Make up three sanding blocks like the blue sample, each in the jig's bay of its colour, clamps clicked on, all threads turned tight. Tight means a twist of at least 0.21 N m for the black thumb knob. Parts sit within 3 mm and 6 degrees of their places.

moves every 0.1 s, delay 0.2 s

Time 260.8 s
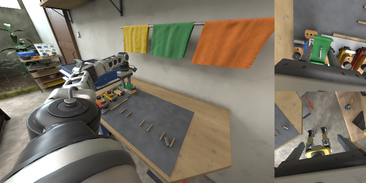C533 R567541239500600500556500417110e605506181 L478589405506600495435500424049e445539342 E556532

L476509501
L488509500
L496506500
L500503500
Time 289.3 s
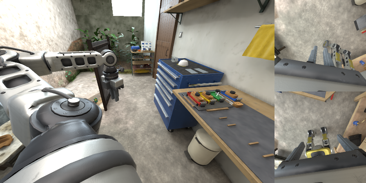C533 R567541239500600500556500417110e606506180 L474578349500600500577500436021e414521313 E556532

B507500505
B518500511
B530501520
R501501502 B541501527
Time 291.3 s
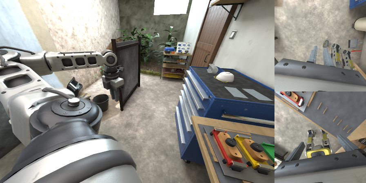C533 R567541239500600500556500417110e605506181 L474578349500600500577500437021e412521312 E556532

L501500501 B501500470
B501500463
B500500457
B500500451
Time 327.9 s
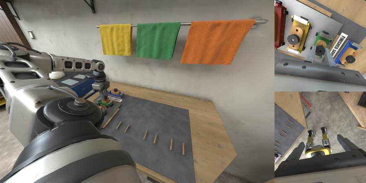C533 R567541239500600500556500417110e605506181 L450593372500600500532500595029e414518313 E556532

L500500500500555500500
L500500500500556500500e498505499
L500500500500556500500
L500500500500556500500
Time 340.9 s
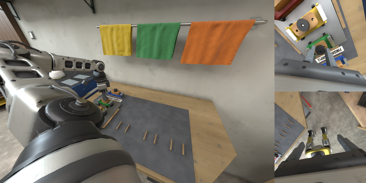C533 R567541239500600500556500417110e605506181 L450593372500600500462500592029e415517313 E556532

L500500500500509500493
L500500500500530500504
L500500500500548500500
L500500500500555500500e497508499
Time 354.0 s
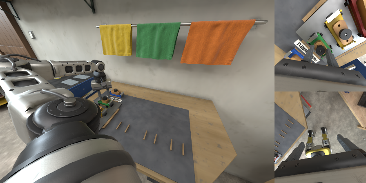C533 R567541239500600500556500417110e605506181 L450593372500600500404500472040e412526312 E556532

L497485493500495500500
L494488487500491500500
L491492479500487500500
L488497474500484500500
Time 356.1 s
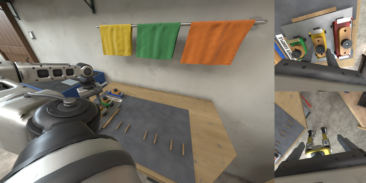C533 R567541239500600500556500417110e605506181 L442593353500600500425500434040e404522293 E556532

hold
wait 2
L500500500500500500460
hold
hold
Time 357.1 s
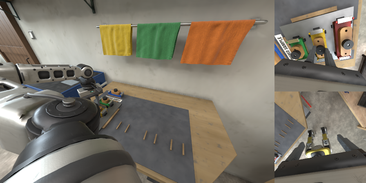C533 R567541239500600500556500417110e605506181 L442594353500600500425500434028e404522293 E556532

L500500500500548500500e499505499
L500500500500538500500
L500500500500519500500
hold
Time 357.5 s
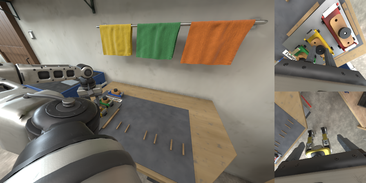C533 R567541239500600500556500417110e605506181 L442593353500600500401500488029e404523293 E556532

hold
L500500500500523500500
L500500500500540500500
L500500500500531500500
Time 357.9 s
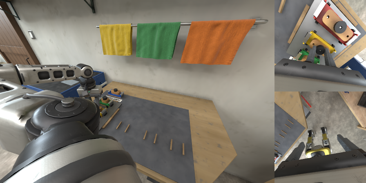C533 R567541239500600500556500417110e605506181 L442593353500600500400500496028e404523293 E556532

hold
L500500500500503500500
hold
hold
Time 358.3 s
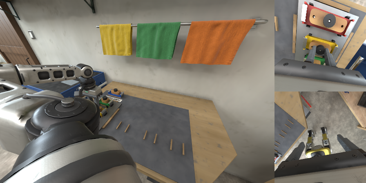C533 R567541239500600500556500417110e605506181 L442593353500600500406500534029e404523293 E556532

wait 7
L500500500500500500516
hold
hold
hold
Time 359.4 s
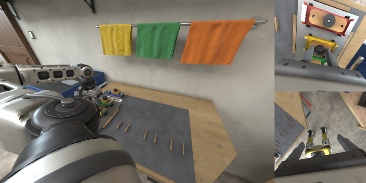C533 R567541239500600500556500417110e605506181 L442593353500600500406500535045e404523293 E556532

hold
L500500500500487500500
L500500500500465500500
L500500500500449500500
L500500500500444500500
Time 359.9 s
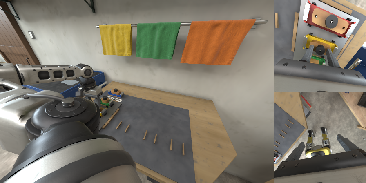C533 R567541239500600500556500417110e605506181 L442593353500600500402500521045e404523293 E556532

L500500500500443500500
L500500500500456500500
L500500500500479500500
hold
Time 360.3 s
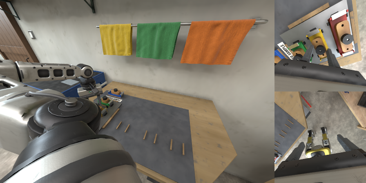C533 R567541239500600500556500417110e605506181 L442593353500600500418500443045e405520294 E556532

hold
L499500500500500500500
hold
hold
hold
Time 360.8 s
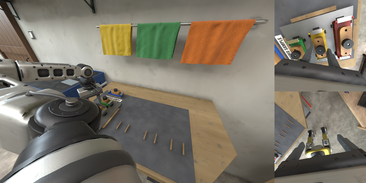C533 R567541239500600500556500417110e605506181 L441593353500600500424500435045e405519294 E556532

L500500500500500500460
L500500500500500500460
L500500500500500500460
L500500500500500500490
L500500500500500500490
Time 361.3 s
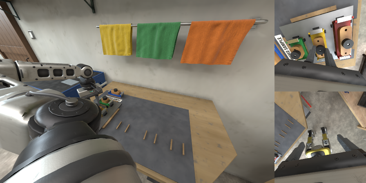C533 R567541239500600500556500417110e605506181 L441593353500600500424500435029e405519294 E556532

L500500500500500500490
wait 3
L500500500500503500500
L500500500500509500500
L500500500500513500500
L500500500500513500500
L500500500500510500500
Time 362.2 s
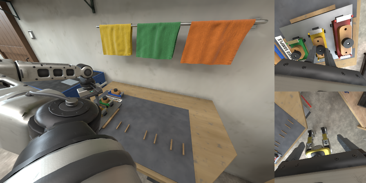C533 R567541239500600500556500417110e605506181 L441593353500600500419500441028e405519294 E556532

L500500500500497500500
hold
hold
hold
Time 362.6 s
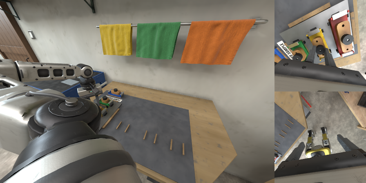C533 R567541239500600500556500417110e605506181 L441593353500600500417500445028e405519294 E556532

hold
L500500500500500500516
hold
hold
hold
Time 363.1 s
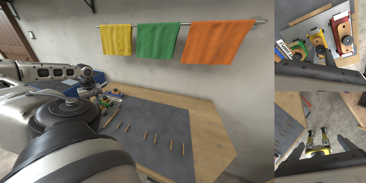C533 R567541239500600500556500417110e605506181 L441593353500600500417500445044e405519294 E556532

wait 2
L500500500500491500500
L500500500500469500500
L500500500500459500500
L501500500500474500500
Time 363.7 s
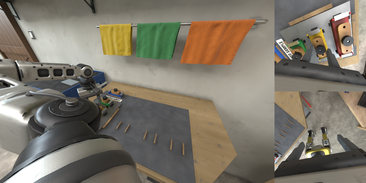C533 R567541239500600500556500417110e605506181 L441593353500600500420500440044e405519294 E556532

hold
hold
hold
hold
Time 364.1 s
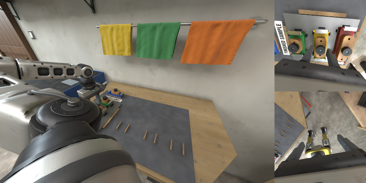C533 R567541239500600500556500417110e605506181 L442593353500600500448500415044e405517294 E556532

L500500499500500500460
L500500499500500500460
L499500500500500500461
hold
hold
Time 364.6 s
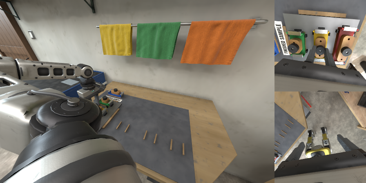C533 R567541239500600500556500417110e605506181 L442593353500600500448500415029e405517294 E556532

L500500500
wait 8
L500500500500502500500
L500500500500506500500
L500500500500509500500
L500500500500510500500
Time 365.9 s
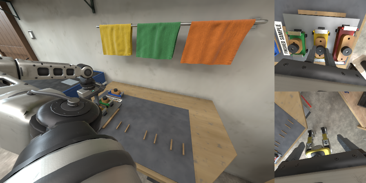C533 R567541239500600500556500417110e605506181 L442593353500600500445500417029e405517294 E556532

L500500500500498500500
hold
hold
hold
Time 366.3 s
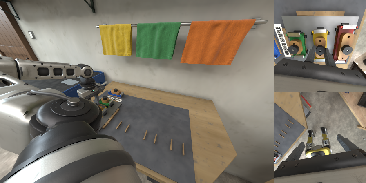C533 R567541239500600500556500417110e605506181 L441593353500600500444500417029e405517294 E556532

hold
L500500500500499500516
hold
hold
hold
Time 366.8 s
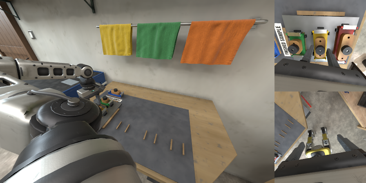C533 R567541239500600500556500417110e605506181 L442593353500600500444500417045e405517294 E556532

hold
L500492500
L500484500
L500480500
L500479500
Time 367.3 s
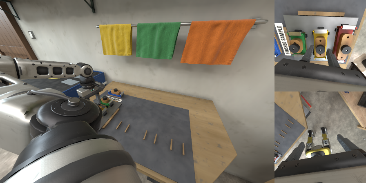C533 R567541239500600500556500417110e605506181 L442590353500600500444500417045e405516293 E556532

L500483500
L500488500
L500494500
hold
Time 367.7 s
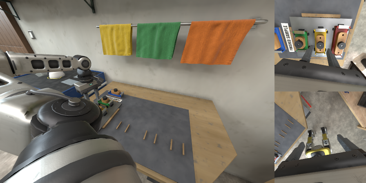C533 R567541239500600500556500417110e605506181 L442583353500600500444500417045e406515292 E556532

hold
B500500501
B500500511
B500500528
L499500500 B500500545
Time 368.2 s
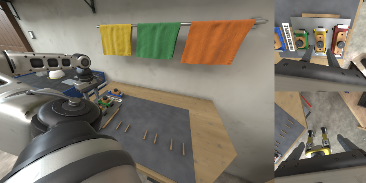C533 R567541239500600500556500417110e605506181 L441582353500600500444500417045e405515292 E556532

R499500501 L498500499 B500500555
B500500557
B500500549
B500500533
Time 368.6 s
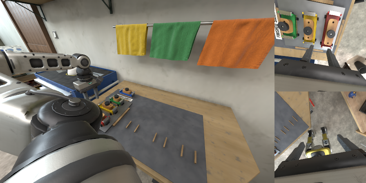C533 R567541239500600500556500417110e604506178 L441582353500600500444500417045e407514293 E556532

L501500501 B500500514
R501500499 L502500501
hold
hold
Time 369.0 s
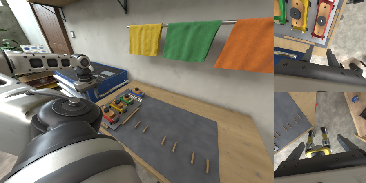C533 R567541239500600500556500417110e605506181 L441582353500600500444500417045e406515291 E556532

hold
L508502496
L517505492
L526508488
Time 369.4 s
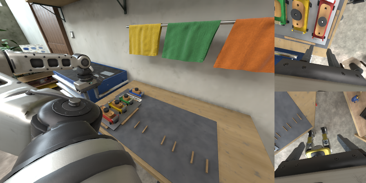C533 R568541239500600500556500417110e605506181 L443582352500600500444500417045e406514292 E556532

L531509486
L530509486
L526508488
L518506492
